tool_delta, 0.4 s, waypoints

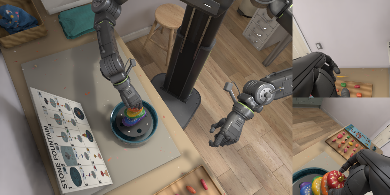R 17 828 420, 11 99 9, 59 0 -81, 23, tips 14 14 105, 13 61 106, 6 37 52, -9 36 47, -18 35 43. L 250 689 236, -50 85 -14, 30 33 90, 20, tips 13 -16 91, 14 -62 91, 5 -37 62, -9 -34 56, -18 -33 50. Base. Camera 1068, 6 88 48, 100 -7 0

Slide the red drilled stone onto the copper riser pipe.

R500500481500500500509t500494500i500507500m500500503r500498502l500500501 L500500500500500500501t500501500i500501500m500500500r500500500l500500500 B500500500
